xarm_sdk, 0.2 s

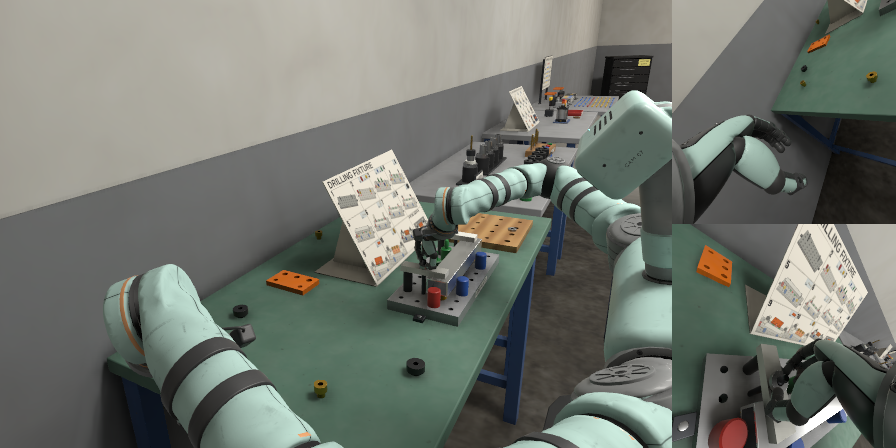R 512 -283 97, 0 0 -100, 71 -71 0, 11, tips 14 22 91, 15 55 92, 5 37 56. L 571 398 193, 0 0 -100, -86 50 0, 40, tips 13 -13 105, 20 -66 105, 6 -66 105. Base. Camera 149 703 589, 49 -80 -34, -86 -51 -4
right.set_servo_cartesian([512.4, -282.7, 96.7, -179.8, -0.1, 44.8])
right.set_gripper_position(120)
right.move_thumb(13.8, 22.1, 90.8)
right.move_index(15.1, 54.9, 91.9)
right.move_middle(5.3, 37.1, 56.4)
left.set_servo_cartesian([570.7, 397.8, 193.0, -179.7, 0.0, -120.2])
left.set_gripper_position(426)
left.move_thumb(13.0, -13.0, 104.6)
left.move_index(20.1, -65.8, 105.2)
left.move_middle(5.7, -66.1, 105.2)
base.move(0.0, 0.0, 0.0)

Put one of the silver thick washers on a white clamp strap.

right.set_servo_cartesian([512.3, -282.6, 97.2, -179.9, -0.1, 44.8])
right.set_gripper_position(98)
right.move_thumb(13.9, 23.6, 90.1)
right.move_index(15.0, 53.9, 91.9)
right.move_middle(5.3, 37.1, 56.0)
left.set_servo_cartesian([571.1, 397.6, 193.0, -179.7, 0.0, -120.2])
left.set_gripper_position(427)
left.move_thumb(13.1, -12.5, 104.9)
left.move_index(20.1, -66.3, 105.4)
left.move_middle(5.7, -66.2, 105.2)
